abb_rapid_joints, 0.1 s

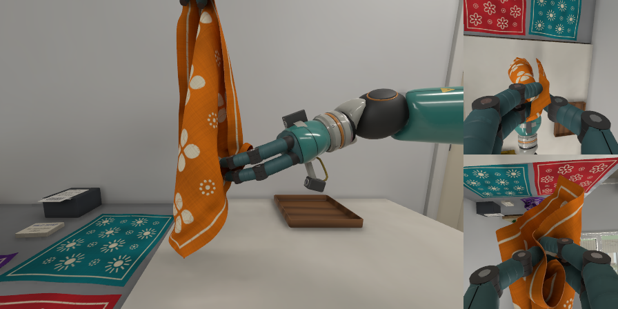R joints 65 57 -52 104 -50 41 31, 456 2 1028, -1 94 -34, -100 -1 0, 0, tips 0 -5 143, 12 7 145, -12 7 145. L joints 155 42 -111 80 -48 90 56, 449 51 1265, 22 14 -97, 98 -1 22, 0, tips 0 4 143, 12 -6 145, -12 -6 145. Torso joints 473. Base. Head 0 8. Camera 200 0 1084, 99 0 -14, 0 -100 0
T_ROB_R: MoveAbsJ [65.0,57.5,-52.4,104.1,-50.4,40.9,31.5], vmax, fine, tool0;
T_ROB_R: g_MoveTo 0.0;
T_ROB_R: Set_thumb [0.0,-5.4,142.9];
T_ROB_R: Set_index [11.5,7.2,145.0];
T_ROB_R: Set_middle [-11.5,6.8,144.7];
T_ROB_L: MoveAbsJ [155.3,42.1,-110.7,79.8,-48.1,90.0,56.1], vmax, fine, tool0;
T_ROB_L: g_MoveTo 0.0;
T_ROB_L: Set_thumb [0.0,4.0,142.6];
T_ROB_L: Set_index [11.5,-6.1,144.8];
T_ROB_L: Set_middle [-11.5,-6.0,144.9];
Set_torso [472.5];
Set_base [0.0,0.0,0.0];
Set_head [0.1,7.9];

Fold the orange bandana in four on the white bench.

T_ROB_R: MoveAbsJ [64.7,57.3,-52.4,103.8,-50.4,41.0,31.1], vmax, fine, tool0;
T_ROB_R: Set_thumb [0.0,-3.2,142.1];
T_ROB_R: Set_index [11.5,4.2,143.9];
T_ROB_R: Set_middle [-11.5,4.2,143.6];
T_ROB_L: Set_thumb [0.0,-5.5,137.7];
T_ROB_L: Set_index [11.5,2.6,140.9];
T_ROB_L: Set_middle [-11.5,1.8,141.4];
Set_base [0.0,-0.2,0.0];
